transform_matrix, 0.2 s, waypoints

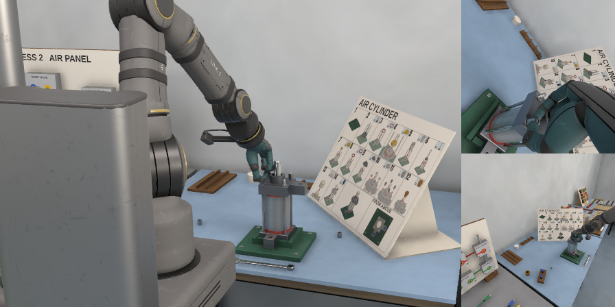R 478 -56 952, -2 -17 -99, 99 -14 0, 0, tips 16 29 91, 15 47 93, 5 37 53. Base. Camera -850 -481 1414, 90 34 -27, 35 -94 -2
matrix: 0.142 0.990 -0.021 0.478 0.976 -0.144 -0.166 -0.056 -0.167 0.003 -0.986 0.952; gripper: 0.000; thumb: 0.016 0.029 0.091; index: 0.015 0.047 0.093; middle: 0.005 0.037 0.053
base: 0.000 0.000 0.000

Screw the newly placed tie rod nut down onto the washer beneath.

matrix: 0.155 0.987 -0.029 0.480 0.973 -0.158 -0.168 -0.056 -0.170 -0.002 -0.985 0.954; gripper: 0.001; thumb: 0.018 0.051 0.076; index: 0.021 0.025 0.073; middle: 0.005 0.036 0.054
base: 0.000 0.001 0.001
